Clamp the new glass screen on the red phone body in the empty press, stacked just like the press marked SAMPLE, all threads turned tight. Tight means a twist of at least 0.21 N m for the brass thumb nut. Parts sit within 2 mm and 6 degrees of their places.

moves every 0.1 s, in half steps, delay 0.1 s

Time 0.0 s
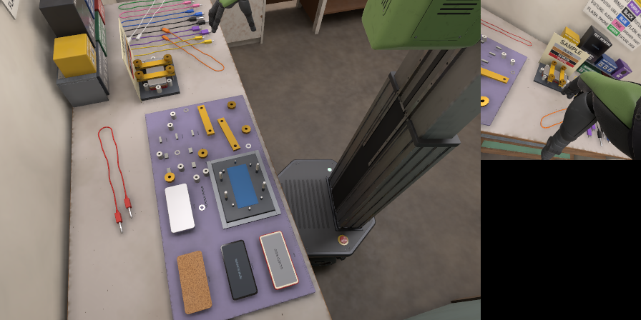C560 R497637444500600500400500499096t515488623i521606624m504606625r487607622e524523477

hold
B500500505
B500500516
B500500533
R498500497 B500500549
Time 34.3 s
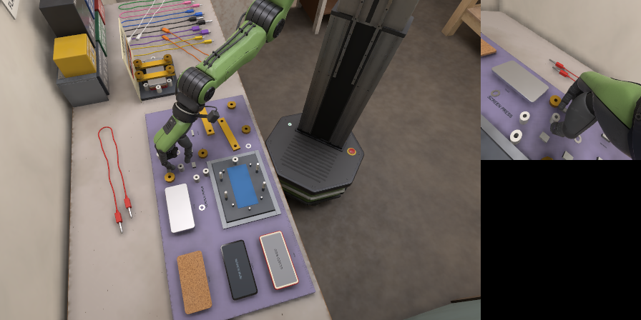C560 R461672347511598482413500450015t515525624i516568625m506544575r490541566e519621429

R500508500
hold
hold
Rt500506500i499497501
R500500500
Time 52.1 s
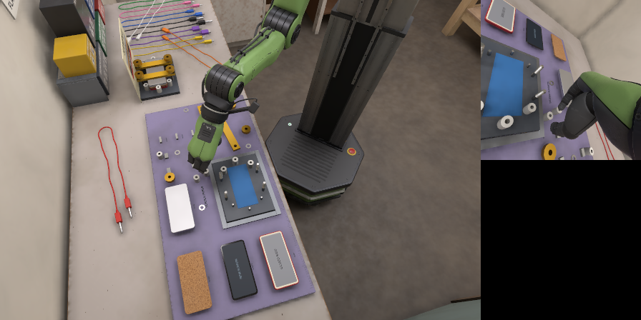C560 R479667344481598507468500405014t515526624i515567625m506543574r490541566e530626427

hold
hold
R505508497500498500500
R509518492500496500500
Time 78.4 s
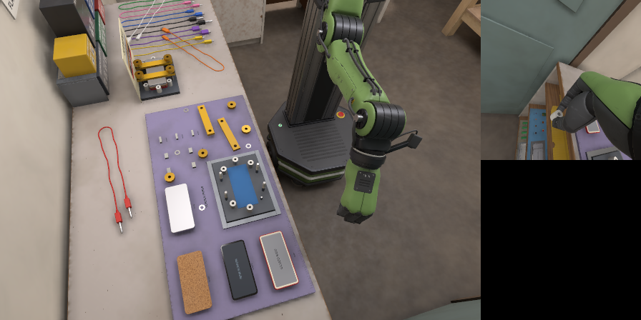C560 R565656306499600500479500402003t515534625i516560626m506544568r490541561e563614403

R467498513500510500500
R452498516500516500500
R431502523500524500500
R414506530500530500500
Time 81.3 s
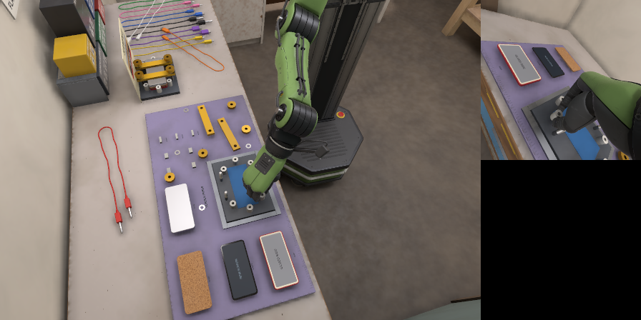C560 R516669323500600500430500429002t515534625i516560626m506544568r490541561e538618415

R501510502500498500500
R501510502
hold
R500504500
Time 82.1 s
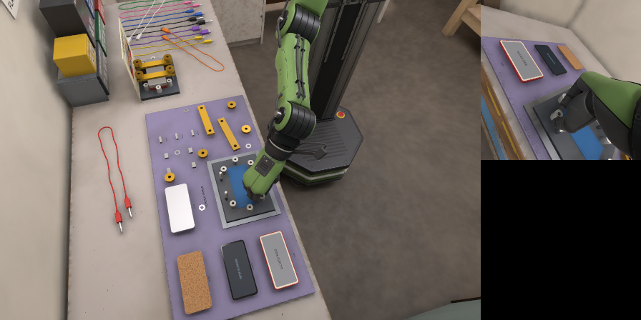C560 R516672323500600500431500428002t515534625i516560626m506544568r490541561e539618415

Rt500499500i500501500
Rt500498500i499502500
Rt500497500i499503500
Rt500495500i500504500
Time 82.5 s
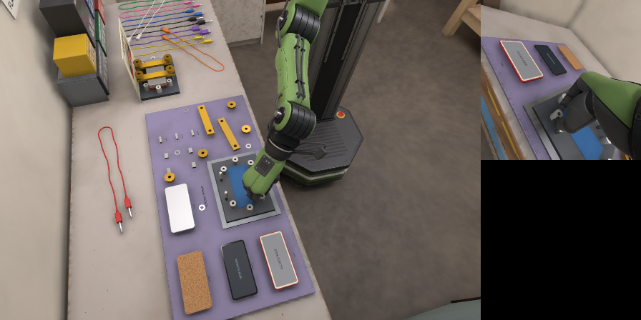C560 R516672323500600500431500428005t515533625i515562626m506544568r490541561e539618415

Rt500493499i500505499m500500502r500499502
Rt499494499i500503500r500499504
Rm500500502r500499504
Rm500500502r500500503
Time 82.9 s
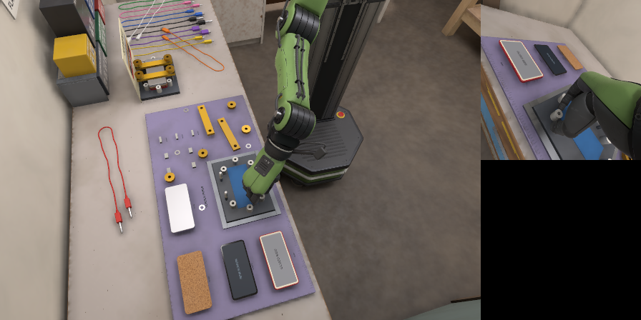C560 R516672323500600500431500428013t516526624i515566626m506544570r490540563e539618415

Rt499500500m500500502
Rm500500502r500500501
Rt499501500m500500502
Rm500500502
Rt499501500m500500502
R500498500
R500492500
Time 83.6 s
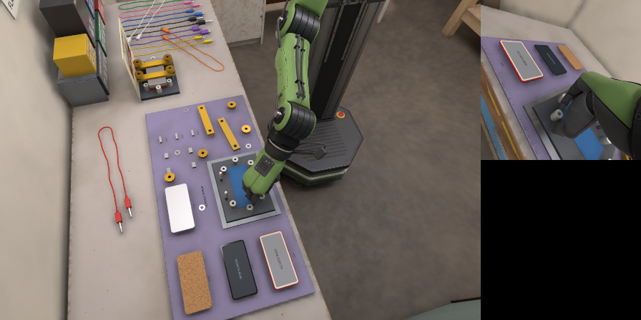C560 R516672323500600500431500428013t515527624i515566626m507543574r490540566e539618415

R500482500t500501500
R500470500498502501500
R500458500498504501500t500501500
R501446502501506502500
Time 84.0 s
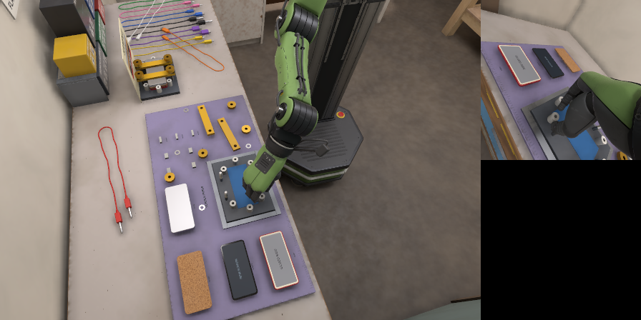C560 R516668323499600500430499429012t515528624i515566626m507543574r490540566e538618416

R503440501501506502500
R502460499
R500484500
hold
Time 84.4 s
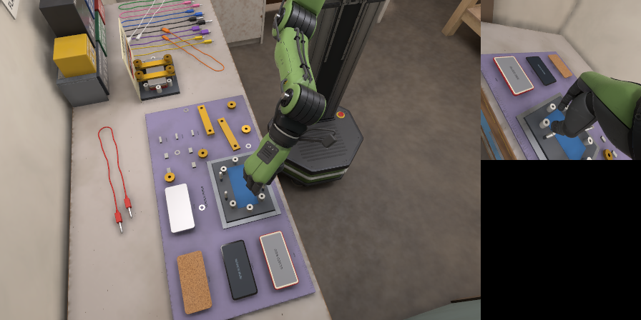C560 R516658323499600500428499431012t515528624i515566626m507543574r490540566e536616415

hold
B501500500
B507500503
B520500508
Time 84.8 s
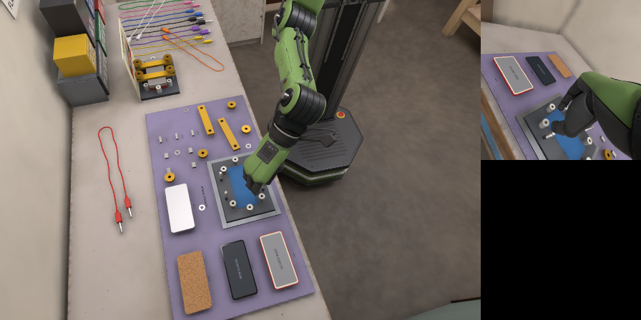C560 R516658323499600500428499431012t515528624i515566626m507543574r490540566e536616415

B535500513
B548501518
B557501522
R504502495 B562501524
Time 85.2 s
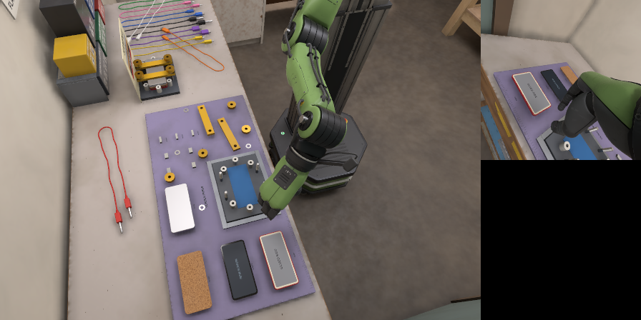C560 R527658305499600500431499428012t515528624i515566626m507543574r490540566e542616401

B563501523
B561502524
B555501521
B545501516
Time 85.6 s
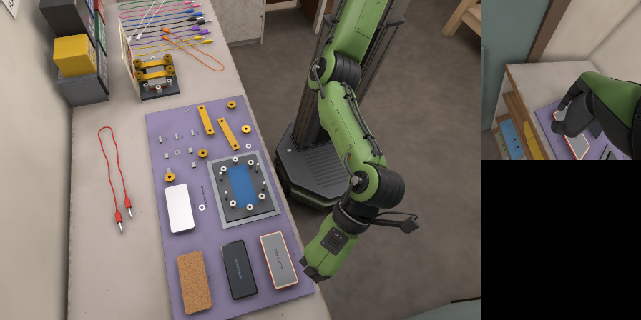C560 R547658274499600500436499423012t515528624i515566626m507543574r490540566e555616371

R498498504 B531501510
R496496508 B517500506
hold
hold
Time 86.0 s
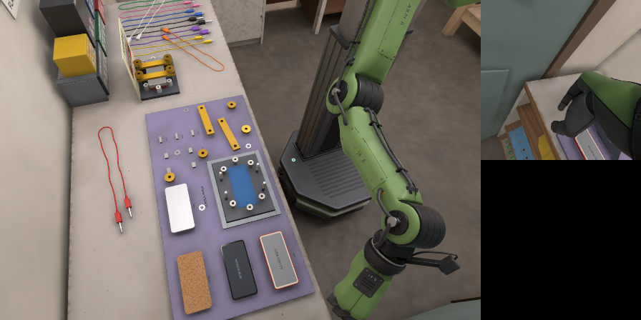C560 R555658261498600500438499422012t515528624i515566626m507543574r490540566e562616356

hold
hold
hold
hold
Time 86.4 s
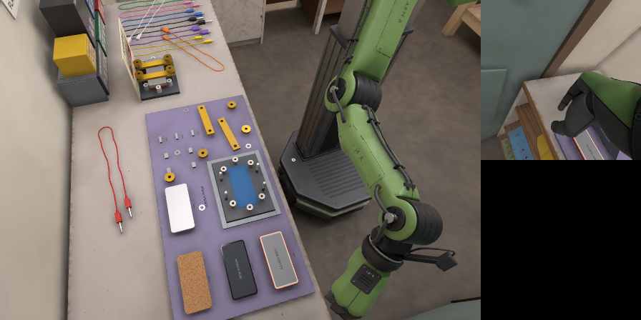C560 R554658262499600500438499422012t515528624i515566626m507543574r490540566e562616356

hold
hold
hold
R500500500
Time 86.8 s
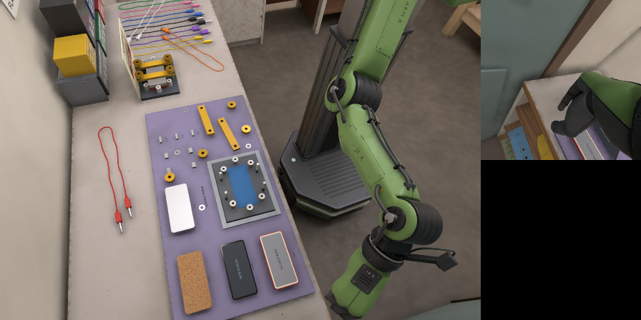C560 R554658262499600500438499422012t515528624i515566626m507543574r490540566e562616356

R495500503500502500500t500491500i500508499
R490500510500506500500t500483500i500516499
R481500518500512500500t500476500i500523500
R471502525500518500500
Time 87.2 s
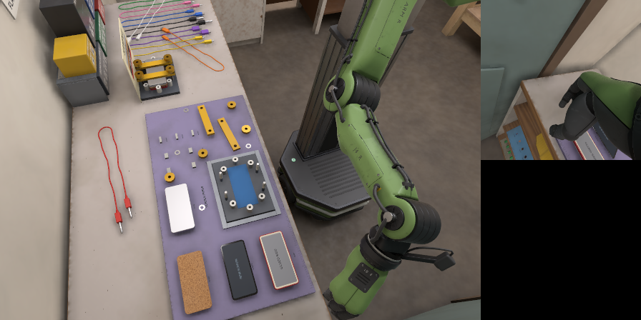C560 R553658263499600500436499424028t515517625i515577625m507544574r490540566e561617356

R460504534500524500500t500490500i500509500
R452508543500530500500
R445512547500534500500
R443516548498534501500
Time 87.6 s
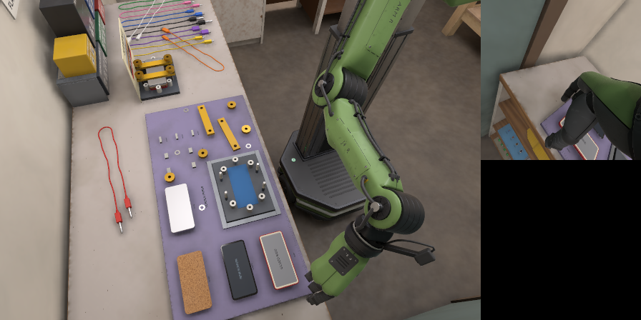C560 R545659271499600500423499437049t515503625i515590626m506544574r490540566e556617360

R445522547498534501500
R447524546501536502500
R448528545501536502500
R452530543501532502500
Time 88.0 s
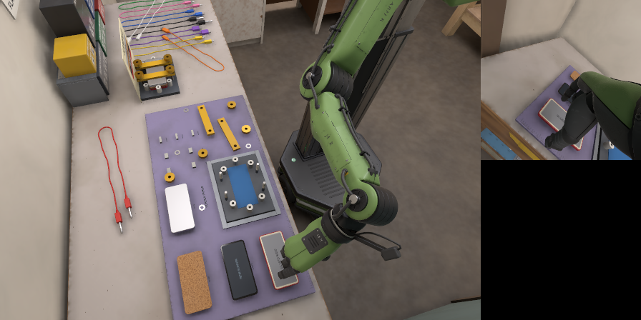C560 R533664280498600500409498458049t515503625i515590626m506544574r490540566e550618365

R462528536501526502500
R472520526501520502500
R483510514
R493502505500504500500
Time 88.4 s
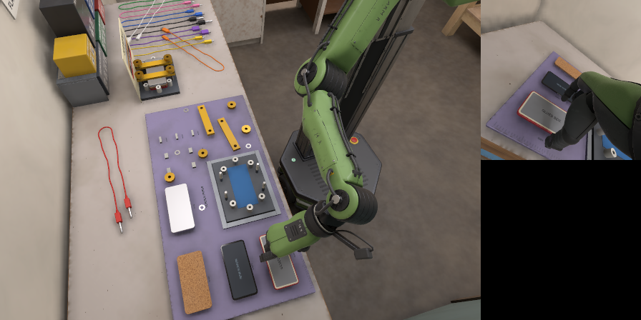C560 R526669287497600500403498475049t515503625i515590626m506544574r490540566e547618368

hold
hold
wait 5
R498512494499498498500
R497524488499498496500
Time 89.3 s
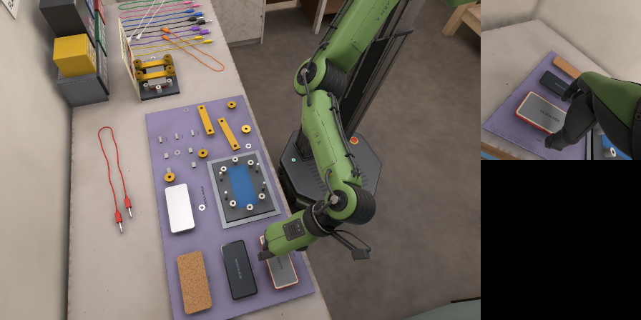C560 R525669287497600500403497475049t515503625i515590626m506544574r490540566e547618368

R498530489499498496500
R499526496
R500516500499498498500
hold
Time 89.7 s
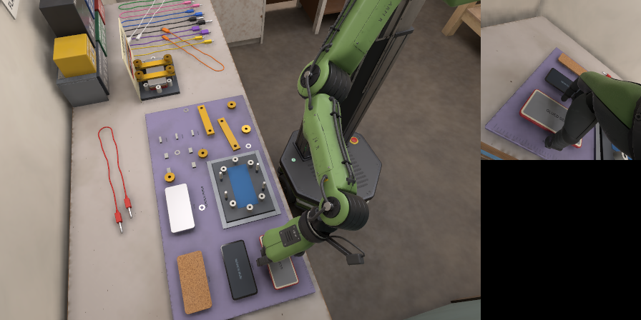C560 R525675285500600500403500474049t515503625i515590626m506544574r490540566e549618367

hold
Rt500503500i500497500
Rt500504500i500496500
Ri500496500
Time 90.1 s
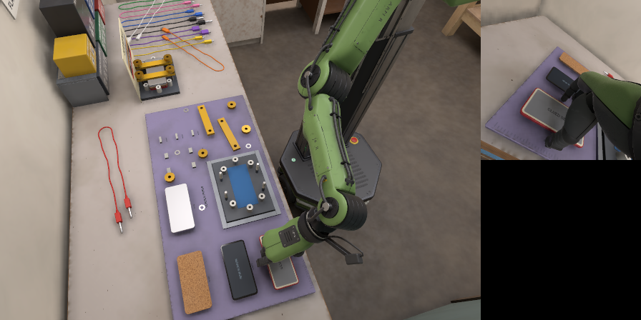C560 R525675285500600500404500473047t515504625i515589626m506544574r490540566e549618367

Rt500504500i500496500
Rt500504500i500496500
Ri500496500
Rt500503500i500495500
Rt500503500i500495500
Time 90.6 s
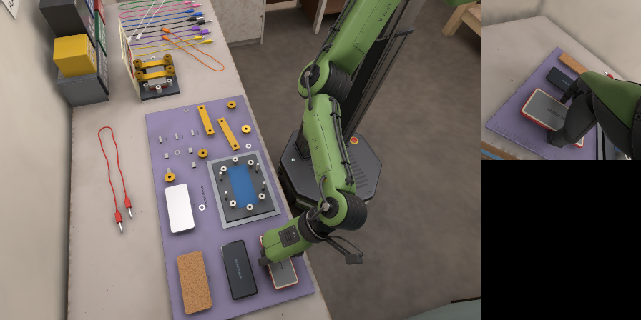C560 R525675285500600500404500473039t515509625i515583626m506544574r490540566e549618367

Rt500503500i499500500
Ri500497500
Rt501507499i501492499m500500497r500500498
Rt501509499i501489499r500500497
Rm500500497
Rt500511499i501489499m500500497r500500497
Rm500500497r500500497
